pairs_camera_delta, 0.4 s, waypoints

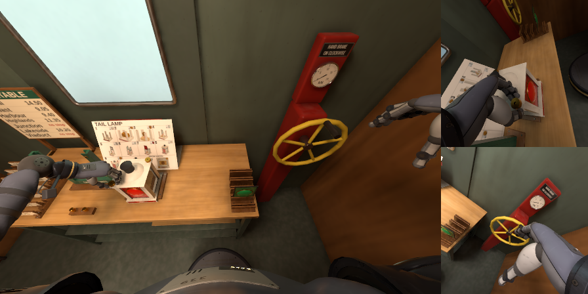R 387 -14 324, 0 65 76, -5 -76 65, 96, tips 15 -12 123, 21 106 124, 4 106 125, -13 107 122, -28 104 102. L -462 154 625, 0 65 76, -85 40 -35, 24, tips 17 -27 124, 24 -65 125, 6 -66 124, -10 -41 56, -22 -42 51. Base. Camera 770, 0 -65 -76

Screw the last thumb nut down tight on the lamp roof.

R: position x=-1 y=+1 z=-1 rotation rx=+0.1 ry=+0.1 rz=+0.0 thumb thumb_x=+0 thumb_y=+0 thumb_z=+0 index index_x=+0 index_y=+0 index_z=+0 | L: position x=+1 y=+1 z=+0 rotation rx=+0.0 ry=-32.7 rz=-38.5 grip=+1 thumb thumb_x=+0 thumb_y=-1 thumb_z=+0 index index_x=-1 index_y=-3 index_z=+1 middle middle_x=+0 middle_y=-1 middle_z=+0 ring ring_x=+0 ring_y=+0 ring_z=+0 little little_x=+1 little_y=+1 little_z=+0 | base forward=+0 left=+0 turn_left=+0.0
